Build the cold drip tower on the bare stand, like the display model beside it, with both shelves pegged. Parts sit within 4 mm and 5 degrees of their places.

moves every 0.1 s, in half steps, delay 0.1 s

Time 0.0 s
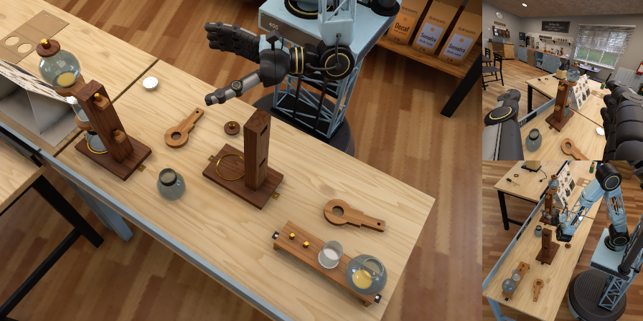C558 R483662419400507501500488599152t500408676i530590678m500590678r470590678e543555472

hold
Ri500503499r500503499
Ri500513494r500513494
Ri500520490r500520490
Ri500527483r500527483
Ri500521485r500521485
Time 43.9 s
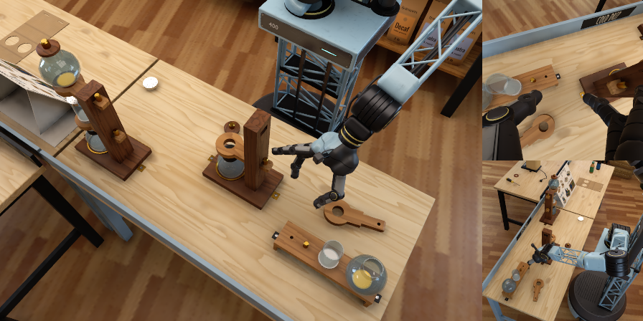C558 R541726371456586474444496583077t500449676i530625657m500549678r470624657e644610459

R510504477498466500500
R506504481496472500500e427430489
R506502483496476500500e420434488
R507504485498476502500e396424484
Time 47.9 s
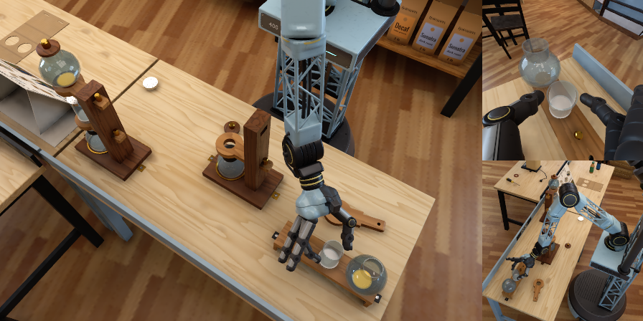C558 R555745335527563427407498464067t500453676i530625657m500544678r470625657e528593425

hold
Ri500501499r500501499
Rt500502500m500498500
Rt500505500m500495500
Rt500505500m500494500
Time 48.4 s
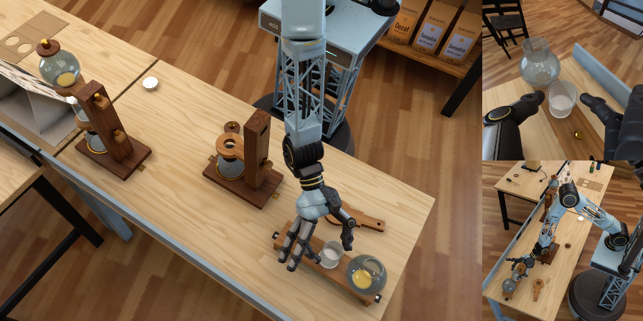C558 R555745335527563427407498464065t500454676i530623659m500543679r470625657e528593425

Rt500505500m500494500
Rt500505500m500494500
Rt500505500m500494500
Rt500505500m500494500
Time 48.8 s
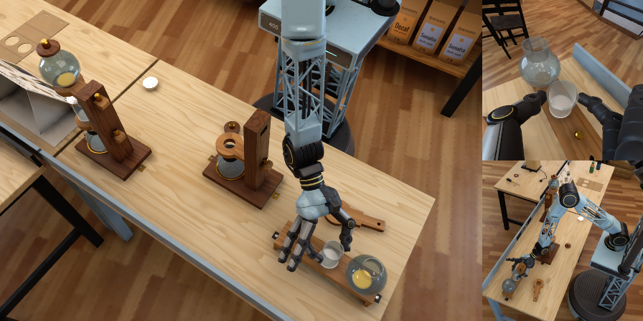C558 R555745335527563427407498464053t500460676i530623659m500536679r470624657e528593425

Rt500503499m500495498
Rt500508498i500498501m500487496r500495504
Rt500513497i500494505m500479494r500493506
Rt500514497i500492506m500479494r500492506
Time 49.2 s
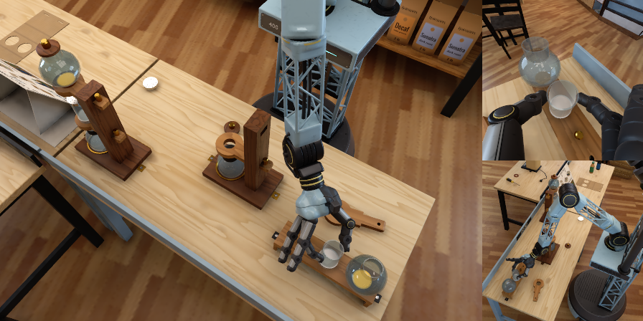C558 R555745335527563427407498464049t500462676i530622660m500534678r470623658e528593425

Rt500515497i500494505m500478494r500492506
Ri500496503r500492506
Ri500498501r500492505
Rr500492505
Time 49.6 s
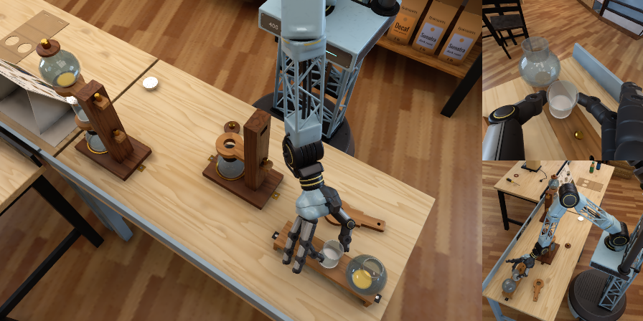C558 R555745335527563427407498464048t500463676i530611668m500533678r470613666e528593425

R500496502i500498501r500492505
R500478502i500495503r500492504
R498460500i500494503r500492504e506470524
R496446500i500495503r500493504
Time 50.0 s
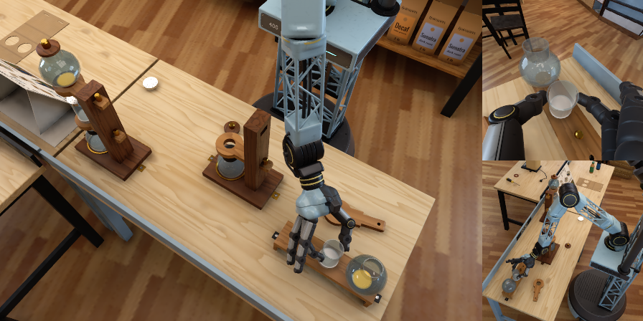C558 R555744335527563427407498464048t500463676i530607670m500534678r470603672e528592426

R490442501i500496502
R468432503i500495502r500496502
R444422505
R427418509i500496502r500498501
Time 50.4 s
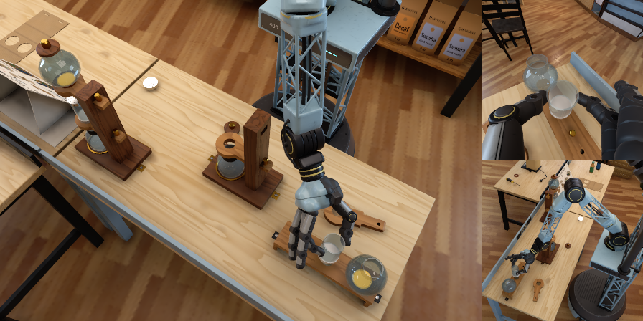C558 R552732335527563427407498464048t500463676i530600674m500534678r470596675e527584434

R421422510500500498500i500496502e449458571
R421426512e451462571
R423428513
R420430522
